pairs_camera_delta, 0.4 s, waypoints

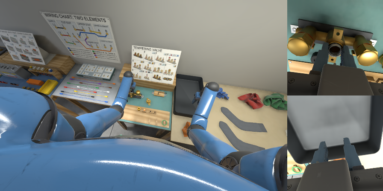R 448 59 820, 0 50 87, 98 16 -9, 36. L -121 -46 953, 0 50 87, 98 16 -9, 28. Base. Head 11 60. Camera 882, 0 -50 -87

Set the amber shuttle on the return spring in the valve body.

R: position x=+0 y=+0 z=+0 rotation rx=+0.1 ry=+0.1 rz=+0.0 | L: position x=+0 y=+0 z=-1 rotation rx=+0.1 ry=+0.4 rz=-0.2 grip=+15 | base forward=+0 left=+0 turn_left=+0.0 | head pan=-0.1 tilt=+0.0
